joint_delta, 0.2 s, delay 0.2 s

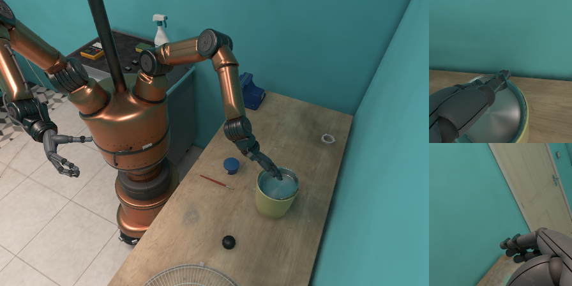R joints 0 12 -3 120 -58 -31 109, 542 -102 492, 35 90 -24, 92 -38 -7, 81, tips 13 -10 103, 18 89 104, 3 90 105, -11 90 102. L joints 31 44 18 83 96 -42 -42, 609 414 238, 46 -21 -86, -2 -98 22, 23, tips 57 -73 73, 26 -105 95, 4 -113 99, -17 -105 95. Torso joints 308. Camera 1104 76 1054, -65 21 -73, 31 95 0

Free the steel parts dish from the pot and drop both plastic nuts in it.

R500500500500501500499500 L533516520401566444204500t500500500i500501500m499500500r500500500
